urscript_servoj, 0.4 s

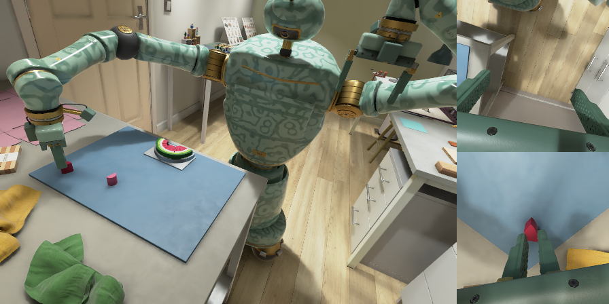R joints 130 48 -124 63 -98 94 -163, 650 -442 804, 0 0 -100, 60 80 1, 14. L joints 151 53 -72 121 -104 154 -161, 344 226 1077, 0 0 -100, 0 100 0, 110. Torso joints 125. Base. Camera 977 78 1218, -81 -21 -55, -34 93 15
servoj([2.2655, 0.8454, -2.1696, 1.1000, -1.7020, 1.6399, -2.8404]) # right
rq_move(221) # right
servoj([2.6337, 0.9265, -1.2617, 2.1086, -1.8144, 2.6864, -2.8107]) # left
rq_move(0) # left
set_torso([0.125])
set_base([0.000, 0.000, 0.0000])

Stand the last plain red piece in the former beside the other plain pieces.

servoj([2.2691, 0.8426, -2.1704, 1.0961, -1.7019, 1.6463, -2.8447]) # right
rq_move(228) # right
set_base([0.000, 0.000, -0.0001])
